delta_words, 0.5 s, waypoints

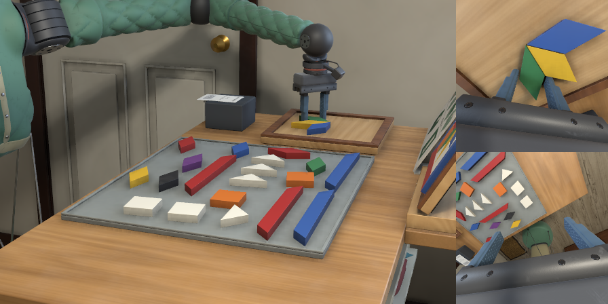R -165 60 1197, 0 100 0, -63 0 -77, 110. L 234 468 1856, 0 100 0, -91 0 -42, 47. Camera 508, 0 29 96, 100 0 0

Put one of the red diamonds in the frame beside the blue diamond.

R right 0 tipaway 0 L left 15 up 22 near 9 tipaway 0
